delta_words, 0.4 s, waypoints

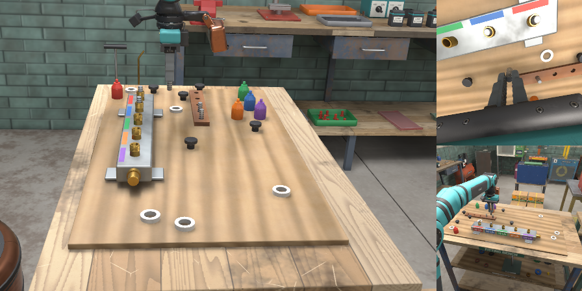R -104 380 1309, 0 100 1, -10 -1 99, 11. Camera 525, 2 40 92, 100 -5 0

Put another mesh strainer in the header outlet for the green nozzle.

R left 56 up 4 near 106 tipaway 0 close 2
